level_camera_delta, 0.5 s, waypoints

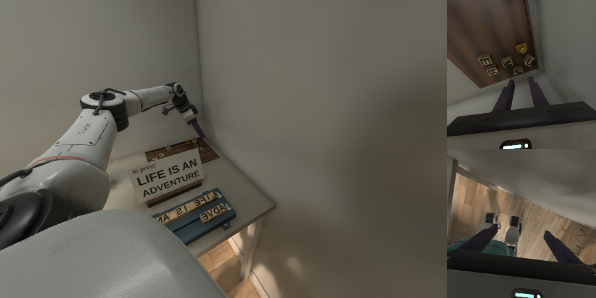R 272 227 -76, 0 100 0, 70 0 -71, 128. L -122 377 716, 33 91 27, -38 -13 92, 39. Base. Head 45 34. Camera 453, 0 56 83, 100 0 0

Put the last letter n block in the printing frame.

R500500500 L499538499 B500500500 E499500
